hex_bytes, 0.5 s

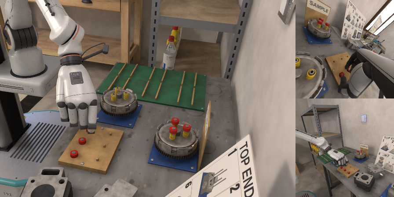R -157 538 629, 2 100 -5, 34 -5 -94, 17, tips 24 39 154, 24 94 157, 9 61 105, -14 57 94, -30 55 85. Camera 1374, 3 56 83, 100 -5 0

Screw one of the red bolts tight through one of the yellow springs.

80C7F48F48008007FFDF9800800800800800800800800800800800800800800800
